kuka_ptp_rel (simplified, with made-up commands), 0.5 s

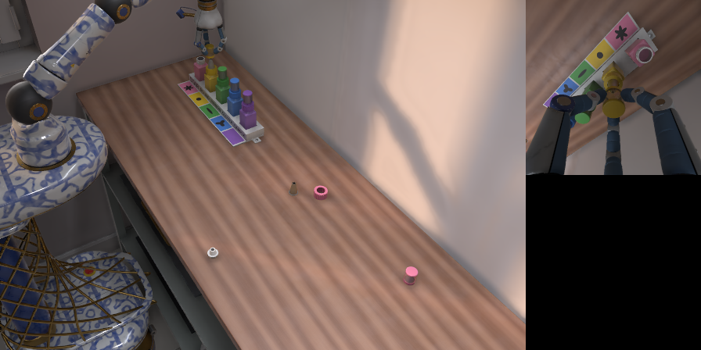R joints -12 53 5 46 -3 82 -3, 654 145 185, -2 1 -100, 95 30 -1, 23, tips 0 -19 146, 17 10 147, -18 10 146. Torso joints 575. Base. Camera -30 -1300 1110, 38 62 -69, 85 -52 1

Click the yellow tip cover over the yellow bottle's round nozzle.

PTP_REL {A1 0.22, A2 1.45, A3 -0.11, A4 4.95, A5 -0.07, A6 -6.38, A7 -0.02}
GRIP(8.1)
